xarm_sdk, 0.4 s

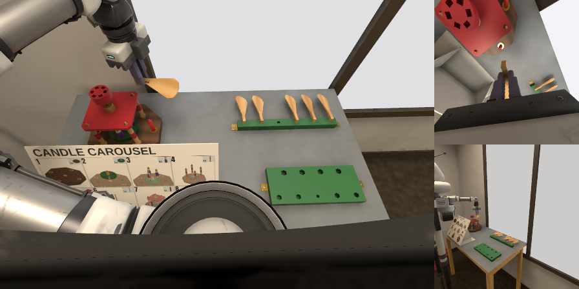R 676 184 264, -1 -4 -100, 93 -38 1, 9. Base. Head -2 60. Camera 237 -2 658, 50 -2 -87, -3 -100 0
arm.set_servo_cartesian([675.7, 183.9, 263.7, 179.4, 2.4, 67.8])
arm.set_gripper_position(68)
base.move(0.0, 0.0, 0.0)
head.move(-1.9, 60.0)

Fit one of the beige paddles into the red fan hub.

arm.set_servo_cartesian([670.8, 261.1, 268.3, 179.3, 2.4, 89.3])
arm.set_gripper_position(3)
